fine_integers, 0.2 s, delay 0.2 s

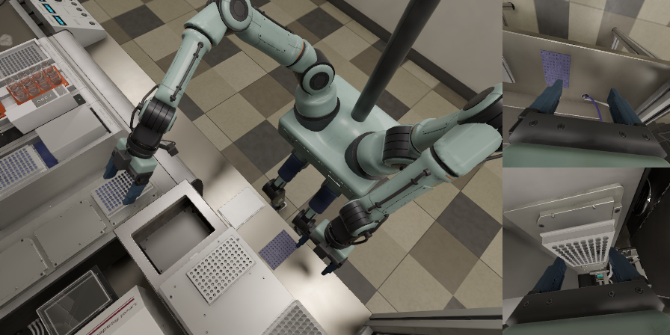R 588 -230 984, 67 0 -74, 0 100 0, 80. L 305 211 875, 28 0 -96, 0 100 0, 84. Camera 582 174 1698, -35 -29 -89, -74 66 7
58760,-23037,98353,16,24085,1,7959,30464,21072,87481,-67,28625,23,8433

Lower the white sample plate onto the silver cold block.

58765,-23061,99813,7,24080,-4,7319,30461,21079,87477,-70,28627,33,8433
